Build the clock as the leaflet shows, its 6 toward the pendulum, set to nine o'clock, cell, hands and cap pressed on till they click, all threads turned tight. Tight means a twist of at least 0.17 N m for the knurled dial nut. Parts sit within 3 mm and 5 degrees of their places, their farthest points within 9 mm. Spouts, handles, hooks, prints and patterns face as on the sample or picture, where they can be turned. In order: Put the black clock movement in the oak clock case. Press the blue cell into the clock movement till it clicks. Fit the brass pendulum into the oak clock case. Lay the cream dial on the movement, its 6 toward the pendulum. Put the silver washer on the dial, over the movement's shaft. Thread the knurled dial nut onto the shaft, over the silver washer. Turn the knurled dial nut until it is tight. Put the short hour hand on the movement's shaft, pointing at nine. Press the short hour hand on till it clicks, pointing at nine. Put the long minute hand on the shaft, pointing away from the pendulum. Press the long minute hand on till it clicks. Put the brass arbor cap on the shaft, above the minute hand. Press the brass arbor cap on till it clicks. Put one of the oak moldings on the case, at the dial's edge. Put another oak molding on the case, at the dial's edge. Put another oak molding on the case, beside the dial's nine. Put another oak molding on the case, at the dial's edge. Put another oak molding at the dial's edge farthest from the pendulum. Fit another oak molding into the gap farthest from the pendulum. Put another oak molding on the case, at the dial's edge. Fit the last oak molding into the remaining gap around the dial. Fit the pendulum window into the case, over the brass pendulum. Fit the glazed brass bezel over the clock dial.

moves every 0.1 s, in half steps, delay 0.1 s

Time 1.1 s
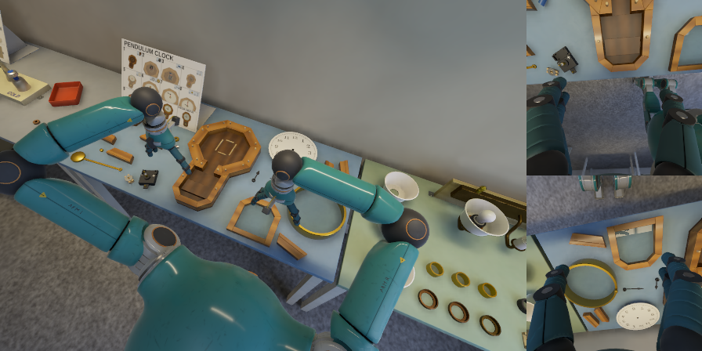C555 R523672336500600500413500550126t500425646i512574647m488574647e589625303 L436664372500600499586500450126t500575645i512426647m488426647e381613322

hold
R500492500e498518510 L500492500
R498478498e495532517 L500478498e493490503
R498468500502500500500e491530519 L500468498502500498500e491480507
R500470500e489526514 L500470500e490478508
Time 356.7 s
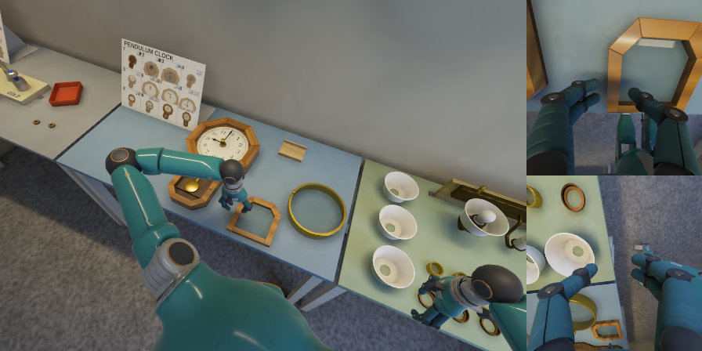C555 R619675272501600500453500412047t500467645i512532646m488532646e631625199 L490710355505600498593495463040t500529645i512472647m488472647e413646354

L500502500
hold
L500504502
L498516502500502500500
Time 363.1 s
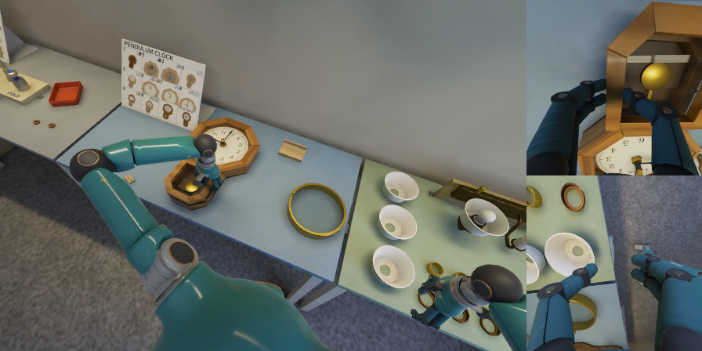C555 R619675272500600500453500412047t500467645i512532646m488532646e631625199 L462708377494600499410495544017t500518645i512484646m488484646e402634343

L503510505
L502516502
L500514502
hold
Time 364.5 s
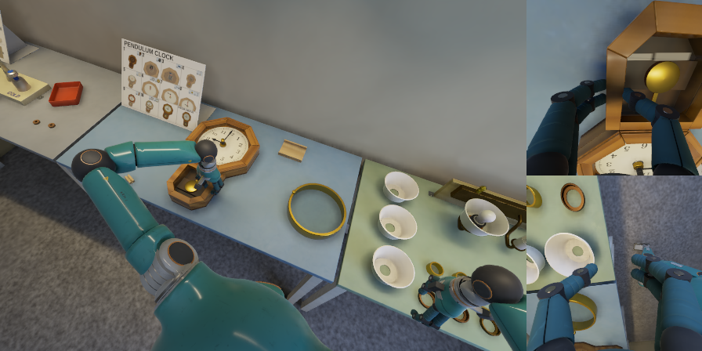C555 R619676272500600500453500412047t500467645i512532646m488532646e631624199 L463713378495600502410494544017t500518645i512483646m488483646e402635343

R493508531500498500500t500484500i500516500m500516500 L500500500t500500501i500501500m500501500
R486516556500494500500t500485500 Lt500501500i500499500m500499500
R481520576500494500500 Lt500502500i500497500m500497500
R476526591500494500500 Lt500503499i500496500m500496500
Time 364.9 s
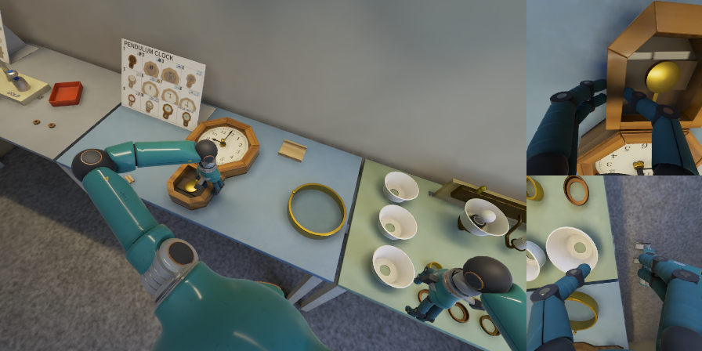C555 R617678281500600500455500411075t500453645i512545647m488546647e638632213 L463712377495600502410494544022t500521646i512482647m488482646e402635343

R472528601500492500500 Lt500507500i500491500m500492500
R472530605500492500500 L500500500500500498500t500507500
R474530605500492498500e497536613 L500496500t500504500
R472530605502492498500 L500482500i500498500
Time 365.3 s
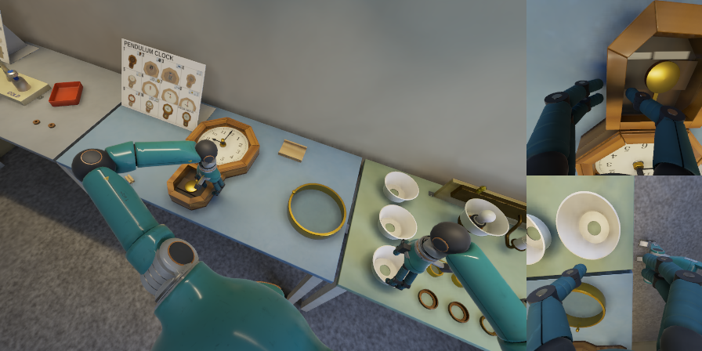C555 R611684303500600499460499408079t500451645i512547646m488548646e640643240 L463713378495600502410495544035t500527645i512474647m488475646e402634343

R472528605502490500500 L502470500500502500500t500504500i500496500m500495500
R472530603502490500500 L520470499498512500500t500512500i500488500m500487500
R474532603500492500500 L547474498498528500500t500520500i500480500m500480500
R474530605500492500500 L576486497498546502500t500518500m500482500
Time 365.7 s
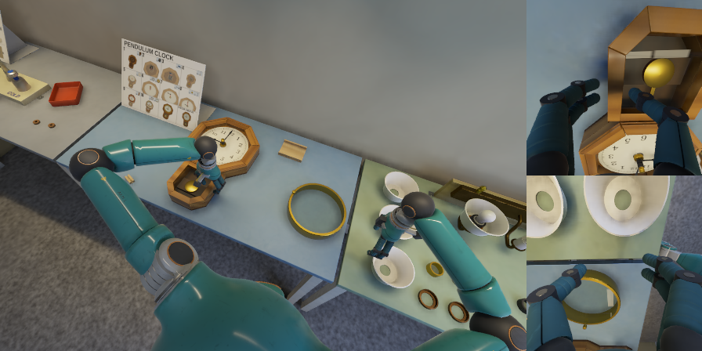C555 R605691326500600500466500406079t500451645i512547646m488548646e633649262 L466707377496600502413495550051t500535645i512467647m488467647e403635345

R474532601502492498500 L596496496496558501500t500511500
R479544584502494498500 L609502494496566499500
R486554558502496500500 L611502493498568500500i500498500
R493550531 L613500493498568500500
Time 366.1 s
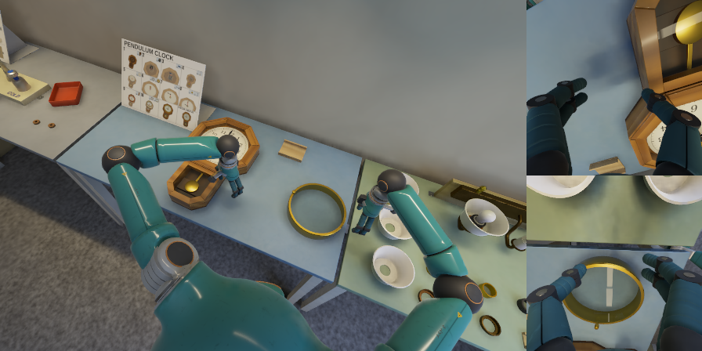C555 R600698344500600499471499404079t500451645i512547646m488548646e625652276 L484706377496600501439497579078t500548645i512453647m488453647e415644355

R498538510 L613500493496568499500
R500520502 L613502493498568498500e602524534
R500506500 L611502493498568498500
R500500500 L611500493498568498500
